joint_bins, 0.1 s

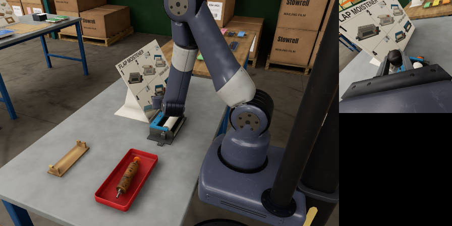R joints 3 43 127 -124 63 -8, 435 -182 153, 53 -76 -37, -82 -57 -1, 35. Torso joints 589. Base. Camera 47 678 684, 32 -78 -54, -92 -38 1

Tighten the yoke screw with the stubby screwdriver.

128 132 127 127 129 130 3 128 128 128 128
